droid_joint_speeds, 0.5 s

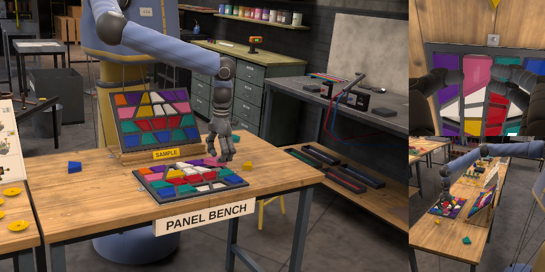R joints 79 30 -99 78 -74 -8 151, 863 -201 57, 2 -1 -100, 97 -24 2, 39, tips 0 -31 159, 15 30 160, -15 30 161. Torso joints 895. Base. Camera 1917 -1291 693, -68 65 -34, 68 74 6

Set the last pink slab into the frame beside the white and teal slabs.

[-0.03, 0.00, 0.00, -0.03, 0.03, -0.01, -0.02, 0.84, 0.000, 0.000, 0.000, 0.000, 0.000, 0.000, 0.000, 0.000, 0.000, 0.000, 0.000, 0.000, 0.000]
